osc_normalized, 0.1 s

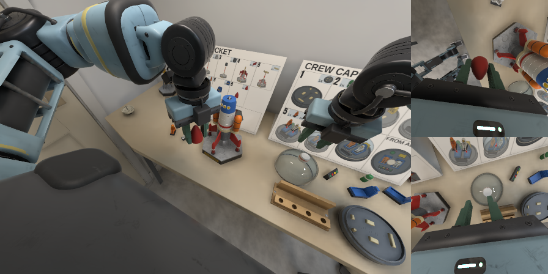R 541 -96 159, 26 1 -97, 1 -100 0, 35. L 401 182 165, -1 0 -100, 87 -49 -1, 37. Base. Camera 196 38 444, 57 32 -75, 49 -87 0

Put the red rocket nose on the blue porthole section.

[0.000, 0.000, 0.000, 0.000, 0.000, 0.000, 0.36, 0.097, -0.035, 0.123, -0.001, 0.003, 0.121, 0.45, 0.000, 0.000, 0.000]
